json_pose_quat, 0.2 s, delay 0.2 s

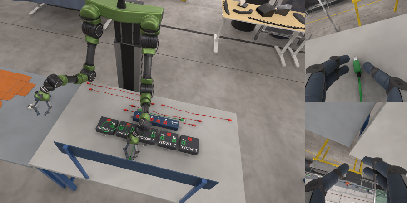R 710 -358 163, 68 11 -72, -43 86 -28, 27, tips 0 -23 146, 12 21 147, -12 21 146. L 804 287 34, 83 8 -55, -12 -94 -31, 26, tips 0 22 145, 12 -21 147, -12 -21 146. Base. Camera 1242 441 1203, -63 -7 -78, -22 97 8
{"right": {"position": [0.710, -0.358, 0.163], "rotation": [0.369, -0.262, 0.890, -0.048], "gripper": 0.027, "thumb": [0.000, -0.023, 0.146], "index": [0.012, 0.021, 0.147], "middle": [-0.012, 0.021, 0.146]}, "left": {"position": [0.804, 0.287, 0.034], "rotation": [0.113, -0.872, 0.127, -0.458], "gripper": 0.026, "thumb": [0.000, 0.022, 0.145], "index": [0.012, -0.021, 0.147], "middle": [-0.012, -0.021, 0.146]}, "base": [0.000, 0.000, 0.000]}

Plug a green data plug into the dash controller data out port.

{"right": {"thumb": [0.000, -0.023, 0.145]}, "left": {"position": [0.804, 0.286, 0.018], "rotation": [0.114, -0.870, 0.126, -0.462], "gripper": 0.010, "thumb": [0.000, 0.014, 0.145], "index": [0.012, -0.011, 0.147], "middle": [-0.012, -0.013, 0.147]}}
